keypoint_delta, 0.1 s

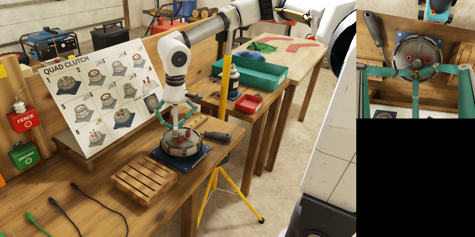R -10 538 723, -1 100 0, -85 -1 -53, 15, tips 0 -14 165, 12 7 166, -12 7 166. Base. Camera 591, 0 54 84, 100 0 0

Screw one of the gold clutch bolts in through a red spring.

R500502500495499498504499499t500500501i499500500m501499500 B500500500
